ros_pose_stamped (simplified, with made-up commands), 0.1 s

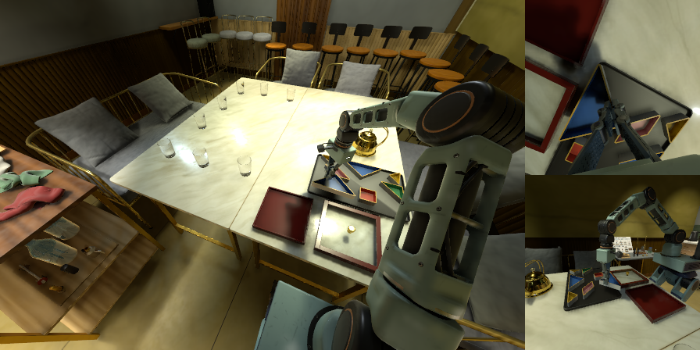R 600 90 81, 0 1 -100, 72 69 1, 2. Base. Camera -7 165 677, 62 26 -74, 38 -92 0
pose: {position: {x: 0.5998, y: 0.0903, z: 0.0807}, orientation: {x: 0.393, y: 0.919, z: 0.004, w: 0.000}}
gripper: {position: 0.0023}
base: {forward: 0.0000, left: 0.0000, turn_left: 0.000}

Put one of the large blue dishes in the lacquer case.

pose: {position: {x: 0.5719, y: 0.1156, z: 0.0947}, orientation: {x: 0.476, y: 0.880, z: 0.001, w: 0.004}}
gripper: {position: 0.0000}
